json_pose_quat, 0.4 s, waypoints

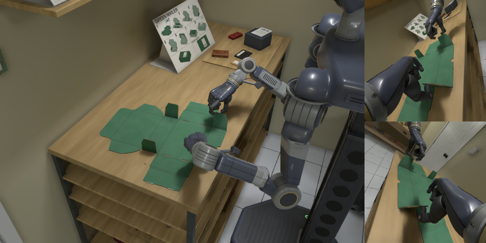R 412 -12 891, 13 29 -95, 38 87 32, 26, tips 16 20 105, 16 77 107, 6 44 74, -10 40 66, -21 39 60. L 392 229 891, 19 -27 -94, -53 78 -33, 26, tips 17 -20 105, 16 -77 107, 6 -44 74, -10 -40 66, -21 -39 60. Base. Camera 71 1046 1762, 33 -70 -64, -90 -43 0
{"right": {"position": [0.412, -0.012, 0.891], "rotation": [0.036, 0.201, 0.966, 0.158], "gripper": 0.026, "thumb": [0.016, 0.020, 0.105], "index": [0.016, 0.077, 0.107], "middle": [0.006, 0.044, 0.074], "ring": [-0.010, 0.040, 0.066], "little": [-0.021, 0.039, 0.060]}, "left": {"position": [0.392, 0.229, 0.891], "rotation": [0.051, -0.290, 0.942, -0.160], "gripper": 0.026, "thumb": [0.017, -0.020, 0.105], "index": [0.016, -0.077, 0.107], "middle": [0.006, -0.044, 0.074], "ring": [-0.010, -0.040, 0.066], "little": [-0.021, -0.039, 0.060]}, "base": [0.000, 0.000, 0.000]}

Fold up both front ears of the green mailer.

{"right": {"position": [0.410, 0.019, 0.899], "rotation": [0.075, 0.232, 0.927, 0.284], "gripper": 0.028, "thumb": [0.017, 0.017, 0.106], "middle": [0.006, 0.043, 0.074], "ring": [-0.010, 0.040, 0.067]}, "left": {"position": [0.395, 0.200, 0.901], "rotation": [0.099, -0.316, 0.901, -0.281], "gripper": 0.030, "thumb": [0.018, -0.015, 0.107], "index": [0.016, -0.078, 0.107], "middle": [0.007, -0.044, 0.074]}, "base": [0.001, 0.000, 0.000]}
